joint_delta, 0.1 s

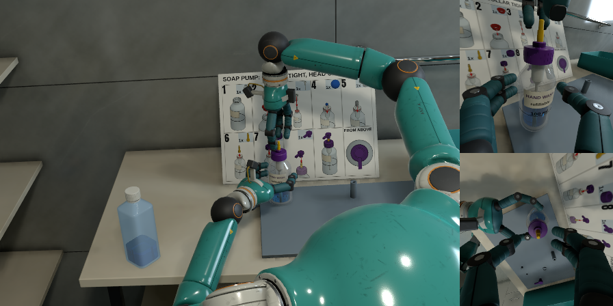R joints 131 67 -83 75 -73 100 -84, 593 -244 991, 0 0 -100, 54 -84 0, 49, tips 0 -33 145, 12 33 147, -12 32 147. L joints 76 12 -35 81 -118 29 -114, 593 -238 894, 36 -93 -10, -93 -37 0, 64, tips 0 42 146, 12 -39 147, -12 -39 146. Torso joints 355. Base. Camera -578 674 1768, 73 -48 -48, -58 -81 -7

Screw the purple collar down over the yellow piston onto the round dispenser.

R494501500507498493503501t500500500i500500500m500500500 L500500500501499500500491t500495500i500505500m500505500 B500500500
